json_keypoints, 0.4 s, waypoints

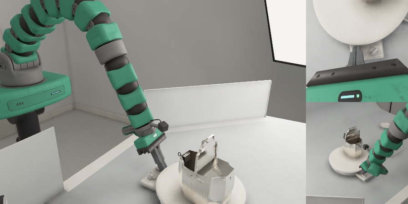R 710 27 41, 46 2 -89, 4 -100 0, 0. Camera 1049 -564 520, -50 79 -35, 85 53 -1
{"arm": {"points": [654.8, 24.9, 148.2, 709.2, 37.2, 41.5, 709.9, 17.1, 41.5]}}

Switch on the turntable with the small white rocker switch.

{"arm": {"points": [649.9, 24.6, 157.2, 704.0, 39.5, 50.4, 705.0, 14.5, 50.3]}}
